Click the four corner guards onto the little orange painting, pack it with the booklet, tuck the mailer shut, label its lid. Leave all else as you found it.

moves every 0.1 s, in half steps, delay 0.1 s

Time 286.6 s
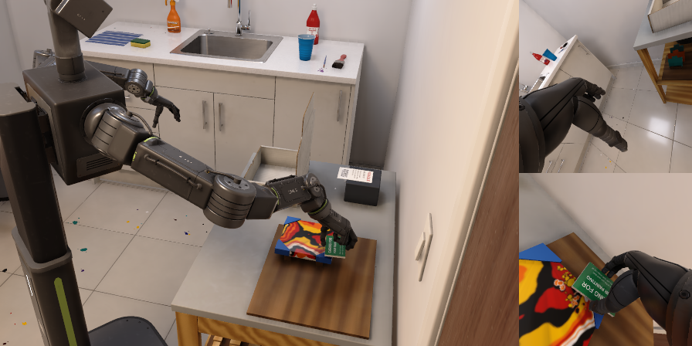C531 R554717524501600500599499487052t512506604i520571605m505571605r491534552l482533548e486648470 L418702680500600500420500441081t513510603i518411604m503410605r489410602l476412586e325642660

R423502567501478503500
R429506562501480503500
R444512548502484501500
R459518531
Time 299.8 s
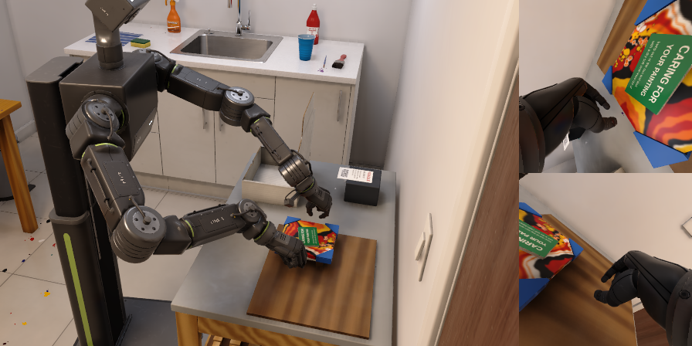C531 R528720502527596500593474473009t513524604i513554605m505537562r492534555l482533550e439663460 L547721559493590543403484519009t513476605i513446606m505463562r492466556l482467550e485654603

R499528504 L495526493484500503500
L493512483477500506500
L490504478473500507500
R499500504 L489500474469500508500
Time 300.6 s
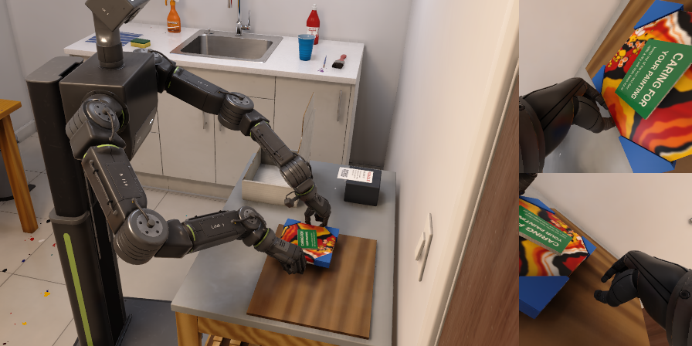C531 R528725503527596500593474473009t513524604i513554605m505537562r492534555l482533550e439665462 L545725552487597519404483523009t512476605i513446606m505463562r492466556l482467550e484657608

R499498506 L491496471469500508500i499500500
R500498508 L491498475473500507500
R500498510 L492496477477500506500
R501498516 L491498483
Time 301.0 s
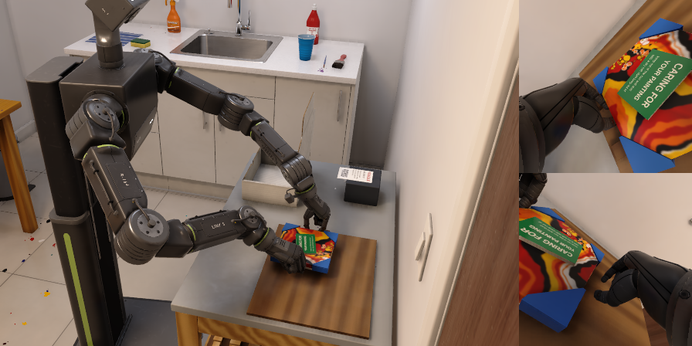C531 R528725504527596500593474473009t513524604i513554605m505537562r492534555l482533550e440666462 L544725546483598503405482526009t512476605i512445606m505463562r492466556l482467550e484659610

R504498520 L492498487492500501500
R504498522 L494498489
R504498520 L494498491
R501498518 L494498491
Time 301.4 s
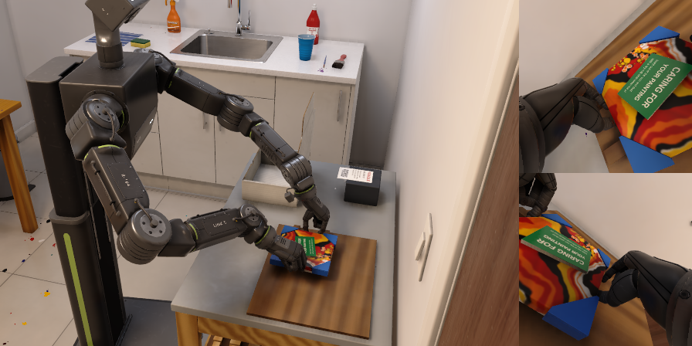C531 R529725506527596500593474473008t512525604i513554605m505537562r492534555l482533550e441667464 L543725544481598498405482527009t511476605i512445606m505463562r492466556l482467550e484660609

R501498518 Lt502501500
Rt502499501 Lt503501500
Lt504501499i500501499
Rt503498501 Lt505501500
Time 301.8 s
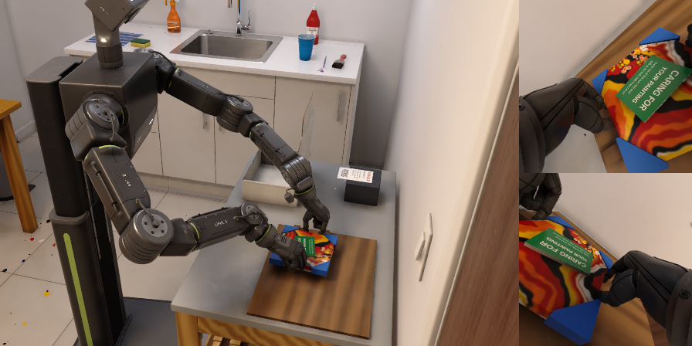C531 R529725507526596500593474473008t511525604i513554605m505537562r492534555l482533550e442667464 L543725543481598498405483526009t510476604i512445606m505463562r492466556l482467550e484660609

Ri500501501
Ri500502501
Lt503495499i501506498m500500499r500500499
R499496506t503498500 L495494497t503489498i502512497m500500497r500500497l500500498
R499492506 L495490495t503486496i502515495l501500498
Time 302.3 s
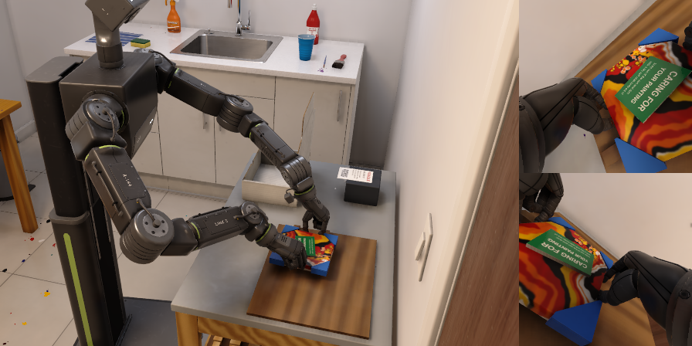C531 R529725507527596500593474473008t512524605i513554606m505537562r492534555l482533550e442667465 L543725543481598498405483527007t511475604i513446604m505463562r492466555l482467550e484660609

R494482503i500502500 L491480494t503487496i502514496m500500497
R488468500 L482468493t502493498i501508498m500500497r500500498l501499498
R476458500e492476479 L470458493t501501501i500502500r500500498
R462454503 L456454494t501504502i500499500m500500497r500500498l500500498e512482532
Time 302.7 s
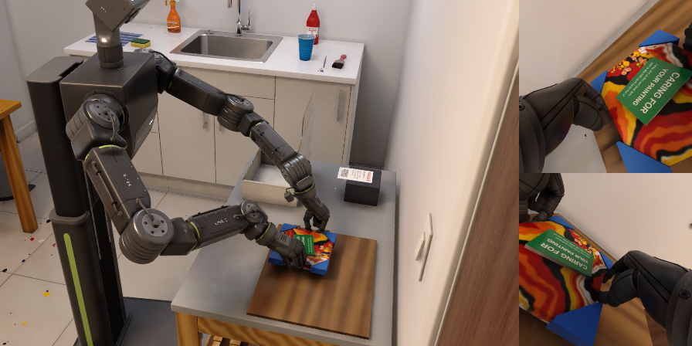C531 R529723507526596500593474473009t512523605i513553605m505537562r492534555l482533550e441666464 L543723542482598498405483526000t512465601i514453603m505463558r492466553l483467547e484659610

R450456507500496500500i500503500 L443454500500498500500t501505502i500498500r500500498l500500498
R440460515500494500500t504500500i500504500 L431458511500496500500t501506501i500498500r500499498
R433466523500492500500 L420466519500494502500t501506502i500498501m500500501r500499499l500499500
R428470528500490500500i500504501 L413470526498492502500t501506502i500498501m500500502r500499501l500500501e505494560
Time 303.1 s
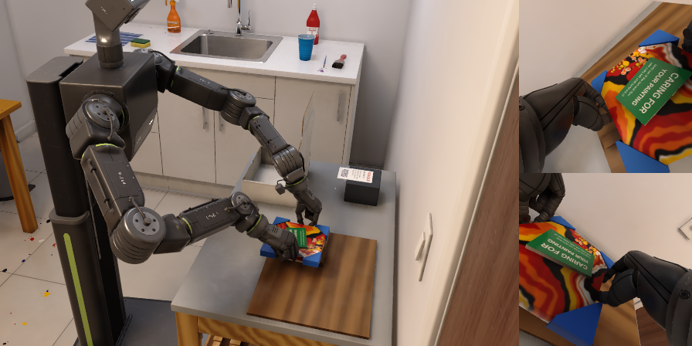C531 R521716507527596500593474474009t513523604i513554605m505537562r492534555l482533550e436662458 L534716543482598498405483525000t511468602i513450604m506463555r492466550l482466545e486657619

R427472532500490500500t502501500i500503501 L410472529500492502500t502506502i500498501m500500503r500500502l500500502e508478555
R425474532500488500500t501504499i501499500m500500499r500500499l501500499 L408474531500490502500t502505501m500500503r500500502e512462551
R425474532500488500500t500504499i500498499m500500498r500500498l501500498 L408474531500490502500i500499500r500500502l500500502e514446544
R425474532500488500500i501497499m500500497 L408476531500490502500m500500502e515438536
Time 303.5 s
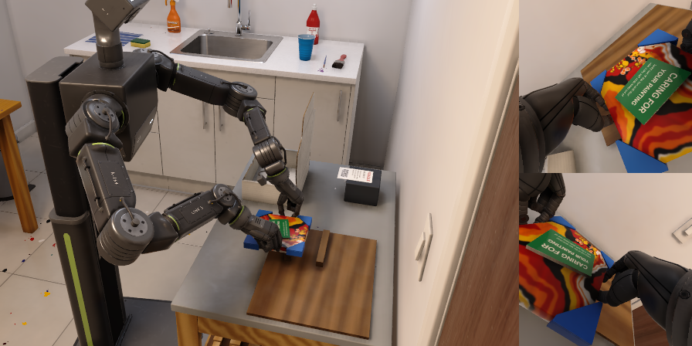C531 R509712511527596501594474479008t512525604i513554605m505537562r492534555l482533550e431660455 L521712547482598496403484520002t511471603i513448605m506463559r492466552l482466547e488652628

R425476532500488500500r500500498l500500498 L408476531500490502500i500498500e515432526
R425476534500490500500 L411476533500490502500r500500501l500501501e514428518
R434478529500490500500m500500499l500501499 L422478529500492502500m500500501e510436510
R448482524r500501499 L439482524t501504501e507448505
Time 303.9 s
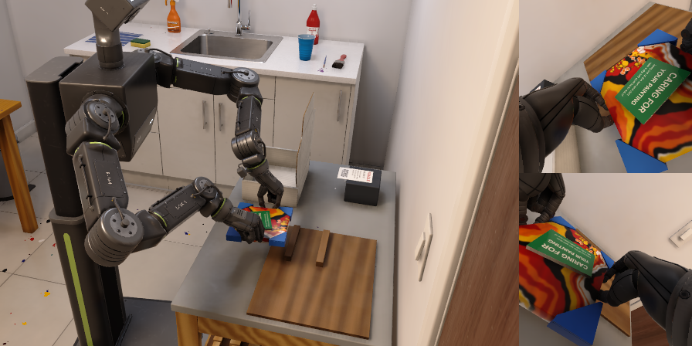C531 R498708516527596503595473485006t512526604i513553604m506537559r492534553l482533547e427659452 L507708552483598495402484514003t511471603i513448605m506464560r492466553l482467548e490642633

R464490517500494502500 L458488516e504464501
R480494512i500499500 L475494509500498502500e504472497
L487496505r500501501e503476493
Le504472487
